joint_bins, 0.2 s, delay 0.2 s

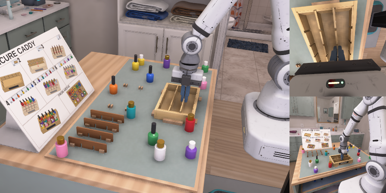R joints -9 14 136 0 30 -81, 405 56 51, 0 0 -100, -100 1 0, 3. Torso joints 522. Base. Camera 336 1026 601, 20 -84 -50, -97 -25 4

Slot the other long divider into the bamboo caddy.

128 130 128 128 126 128 0 128 128 128 128
